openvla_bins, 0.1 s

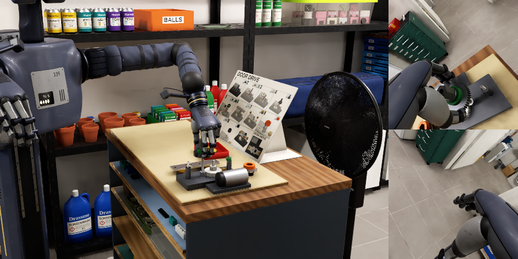R -374 8 953, 0 96 29, 82 17 -55, 96, tips 15 -12 123, 21 106 124, 4 106 125, -13 107 122, -28 104 102. L 24 65 1414, 0 96 29, -42 -26 87, 46, tips 15 -17 124, 24 -78 125, 6 -78 125, -10 -42 56, -22 -41 51. Base. Camera 590, 0 -96 -29

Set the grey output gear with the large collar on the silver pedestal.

128 128 128 128 128 128 255 128 128 128 128 128 128 128 128 128 128 128 128 128 128 128 128 130 128 128 128 128 84 128 128 128 128 128 128 128 128 128 128 128 128 128 128 128 128 128 128
